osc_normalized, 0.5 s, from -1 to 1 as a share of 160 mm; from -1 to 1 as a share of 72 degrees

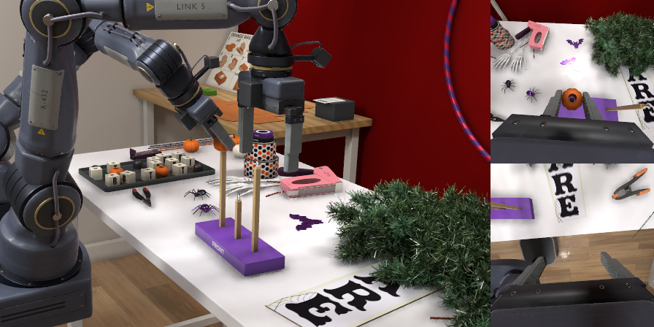R 321 -501 302, 0 0 -100, 0 -100 0, 110. L 468 -129 224, 64 -4 -77, -8 -100 -1, 39. Base. Camera -254 -1316 571, 53 80 -27, 84 -54 3

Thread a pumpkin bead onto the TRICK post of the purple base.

[0.000, 0.000, 0.000, 0.000, 0.000, 0.000, -1.00, -0.004, -0.001, -0.500, 0.000, 0.000, 0.000, 0.34, 0.000, 0.000, 0.000]
